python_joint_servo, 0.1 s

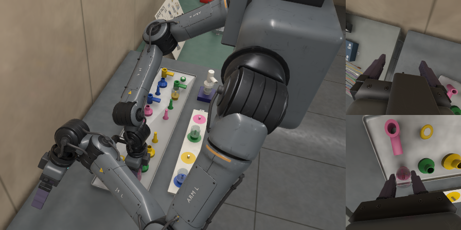R joints 62 -3 -114 77 -62 -23 -8, 321 54 66, 0 0 -100, -4 -100 0, 41. L joints 12 29 -34 106 32 -95 8, 502 299 221, 33 35 -88, 16 -94 -31, 94. Torso joints 651. Base. Camera 100 701 1010, 12 -72 -68, -96 -25 9
right.servo_j([1.073, -0.047, -1.990, 1.345, -1.077, -0.404, -0.137])
right.gripper.move(0.041)
left.servo_j([0.206, 0.513, -0.596, 1.849, 0.561, -1.656, 0.147])
left.gripper.move(0.094)
torso.move(0.651)
base.move(0.000, 0.000, 0.000)

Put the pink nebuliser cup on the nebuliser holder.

right.servo_j([1.131, 0.051, -1.951, 1.551, -1.160, -0.434, -0.038])
right.gripper.move(0.031)
left.servo_j([0.206, 0.513, -0.598, 1.849, 0.562, -1.656, 0.149])
